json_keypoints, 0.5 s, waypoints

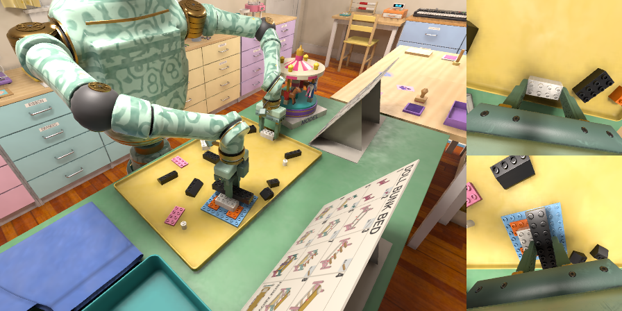R 514 -12 56, 0 1 -100, -22 98 1, 31. L 381 342 27, 0 -1 -100, -100 -4 0, 63. Base. Camera 883 -386 598, -55 56 -62, 72 69 -1
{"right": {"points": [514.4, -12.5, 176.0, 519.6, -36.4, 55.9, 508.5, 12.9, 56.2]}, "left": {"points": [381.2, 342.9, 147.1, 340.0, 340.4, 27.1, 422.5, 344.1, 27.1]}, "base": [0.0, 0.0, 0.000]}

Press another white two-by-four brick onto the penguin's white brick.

{"right": {"points": [514.2, -13.0, 175.5, 520.6, -42.4, 55.3, 507.0, 17.7, 55.7]}, "left": {"points": [382.3, 343.0, 146.6, 345.9, 340.7, 26.7, 418.6, 343.9, 26.6]}}
